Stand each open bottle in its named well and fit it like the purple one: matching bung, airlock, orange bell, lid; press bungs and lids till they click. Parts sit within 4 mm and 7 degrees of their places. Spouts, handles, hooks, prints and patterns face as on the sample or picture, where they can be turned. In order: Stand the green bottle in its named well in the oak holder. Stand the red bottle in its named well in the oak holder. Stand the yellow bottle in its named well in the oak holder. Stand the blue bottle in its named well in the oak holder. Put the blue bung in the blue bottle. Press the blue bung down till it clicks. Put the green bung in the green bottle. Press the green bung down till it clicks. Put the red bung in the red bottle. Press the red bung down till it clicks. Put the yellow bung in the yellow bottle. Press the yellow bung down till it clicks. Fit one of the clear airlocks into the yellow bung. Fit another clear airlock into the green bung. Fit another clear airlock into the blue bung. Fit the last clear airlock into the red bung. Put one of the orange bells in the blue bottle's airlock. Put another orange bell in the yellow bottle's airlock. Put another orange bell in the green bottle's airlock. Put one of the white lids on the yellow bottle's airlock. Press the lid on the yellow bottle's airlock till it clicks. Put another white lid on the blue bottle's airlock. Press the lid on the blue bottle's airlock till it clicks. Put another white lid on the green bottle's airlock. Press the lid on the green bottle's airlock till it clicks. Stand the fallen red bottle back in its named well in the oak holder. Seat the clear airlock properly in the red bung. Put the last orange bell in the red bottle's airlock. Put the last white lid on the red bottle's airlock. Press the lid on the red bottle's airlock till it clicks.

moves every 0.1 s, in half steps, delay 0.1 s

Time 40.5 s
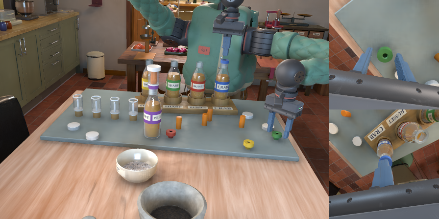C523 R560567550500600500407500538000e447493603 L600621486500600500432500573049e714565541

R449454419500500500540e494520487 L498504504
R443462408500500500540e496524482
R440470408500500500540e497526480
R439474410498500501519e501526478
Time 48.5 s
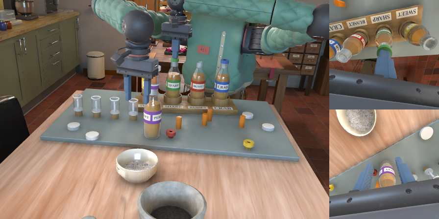C523 R481586465499600500407500538048e441528586 L512574553499600500408500538000e632528517

hold
hold
L501512502
L503490501
L509468492e511492503
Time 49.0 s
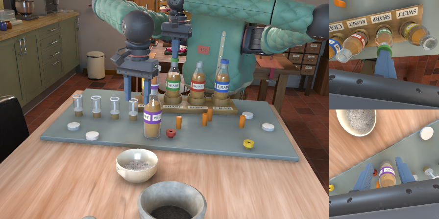C523 R481586465499600500407500538048e441528585 L512574553500600500408500538000e631528517

L522452479e525486506
L544454456e549498503
L561474436500500500540e567520498
L571494418500500500540e581534497
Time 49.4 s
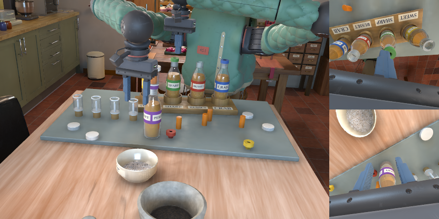C523 R481586465500600500407500538048e441528586 L516567548500600500408500538000e637525518

L574512414500500500540e579542498
L574520411500500500524e578544501
L572524415e572544502
L572526415e569544504
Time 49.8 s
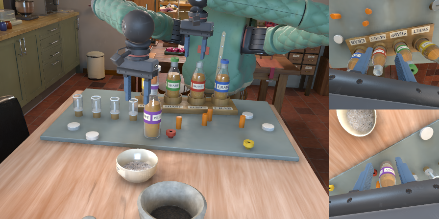C523 R481586464499600500407499538048e441528586 L531568530499600500408499538049e655531519

L570526419e563542506
L569528417e559540508
R499494503 L569532417
R508480497500504500500 L567534418
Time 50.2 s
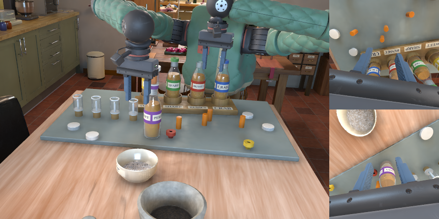C523 R481586465499600500407499538048e441528586 L545575512500600501408499538049e670538521

R520466490498508501500 L569534417
R544470480495518503500 L570536419
R561488474493528507500 L569536422e537530510
R574508475490534511500 L566540421
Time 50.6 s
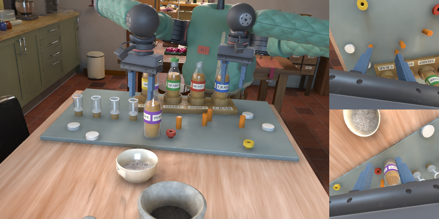C523 R486582462499600499410499543048e445526584 L560582495500600501408499538049e682546524

R569520483490536511500 L565542419
R561528495490538511500 L562546426
R550532509489538509500 L555546433
R542532526489536509500e531496485 L546548445
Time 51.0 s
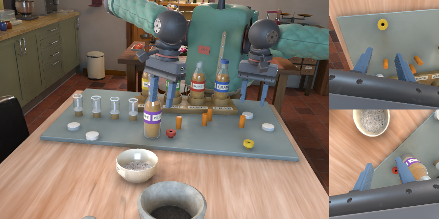C523 R500586458490599494424496565048e455524579 L574592478500600501408499538049e690551526

R534536540489536509500 L536548459e504522500
R528540553490538511500 L522544475
R520544563490538511500 L510532489
R510554576492536510500 L502518496
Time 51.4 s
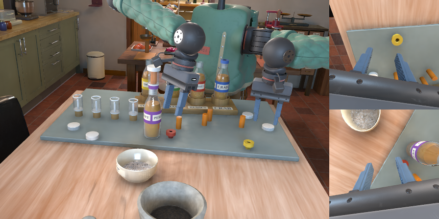C523 R508593464481598490444497582048e457519580 L582602469500600501408500538049e693555528

R502556579491534508500 L500504500
R497560570494528506500
R494558555496520505500
R498550534
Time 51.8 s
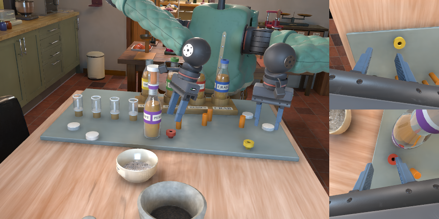C523 R509605479472596490465500594048e453515584 L582605468500600500408500538049e694556528

R499536517498504501500e508524483 L499498503
R500518507e511520484
Re510516486
hold
